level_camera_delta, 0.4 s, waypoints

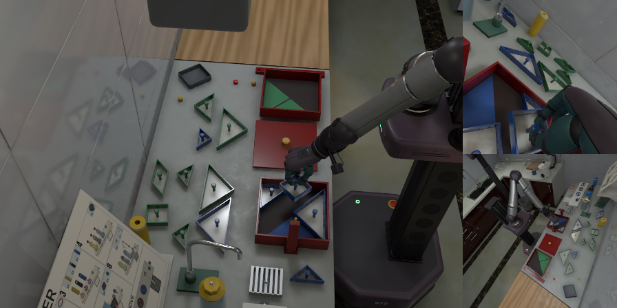R 186 1248 948, 0 100 0, -100 0 0, 3, tips 15 33 124, 16 59 126, 7 45 63, -10 43 56, -22 41 51. Base. Camera 1363, 0 76 65, 100 0 0

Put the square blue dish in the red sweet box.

R500521500500500500497t501509498i501491497m500500500r500500500l501499500
